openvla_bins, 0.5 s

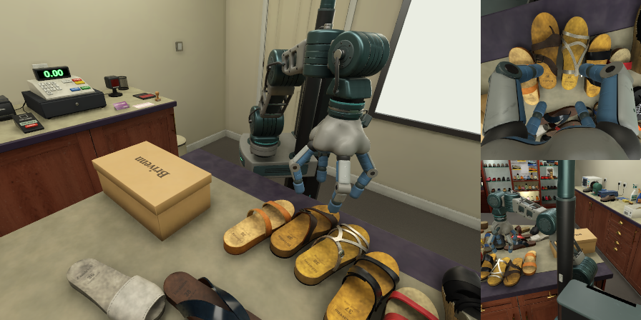R 185 62 506, -3 90 43, -10 43 -90, 92, tips 0 -55 157, 56 0 157, 0 56 157, -56 0 157. Camera 473, 4 -87 -50

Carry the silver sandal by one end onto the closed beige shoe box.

107 180 99 123 139 135 155 128 124 128 132 128 128 128 132 128 124 128 128
